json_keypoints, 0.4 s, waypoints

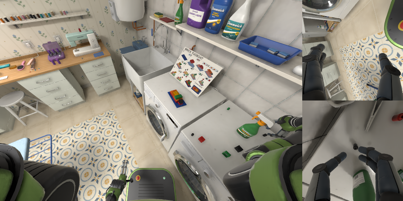R 386 -805 911, 0 0 -100, -98 19 0, 28, tips 0 -23 145, 12 22 146, -12 22 147. L 202 219 512, 72 0 -69, -69 0 -72, 126, tips 0 75 145, 12 -74 147, -12 -74 147. Base. Head 0 52. Camera 107 -2 1595, 62 0 -78, 0 -100 0
{"right": {"points": [385.9, -805.5, 1031.2, 410.0, -809.5, 911.3, 362.8, -800.5, 911.1], "thumb": [0.0, -23.3, 145.3], "index": [11.5, 21.9, 146.3], "middle": [-11.5, 21.7, 146.6]}, "left": {"points": [115.8, 218.9, 595.1, 151.5, 219.4, 459.2, 252.9, 219.0, 564.4], "thumb": [0.0, 75.1, 145.5], "index": [11.5, -74.1, 146.5], "middle": [-11.5, -74.1, 146.5]}, "base": [0.0, 0.0, 0.000], "head": [0.001, 0.899]}

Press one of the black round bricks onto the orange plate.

{"right": {"points": [380.6, -803.4, 1007.9, 404.7, -807.4, 887.9, 357.4, -798.4, 887.8], "thumb": [0.0, -23.6, 145.4], "index": [11.5, 22.2, 146.2], "middle": [-11.5, 21.6, 146.3]}, "left": {"points": [115.6, 219.0, 595.2, 151.2, 219.3, 459.3, 252.7, 219.0, 564.5]}}
